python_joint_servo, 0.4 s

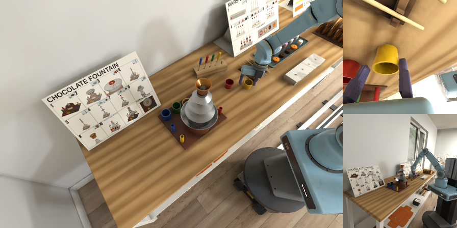R joints 77 42 12 113 -10 43 -152, 250 -390 820, 7 24 -97, -96 30 1, 59. Torso joints 490. Camera 659 190 1555, 4 -50 -87, -100 4 -7
arm.servo_j([1.346, 0.731, 0.217, 1.972, -0.174, 0.758, -2.654])
arm.gripper.move(0.059)
torso.move(0.490)

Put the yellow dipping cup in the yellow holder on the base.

arm.servo_j([1.346, 0.733, 0.216, 1.974, -0.173, 0.753, -2.653])
arm.gripper.move(0.019)
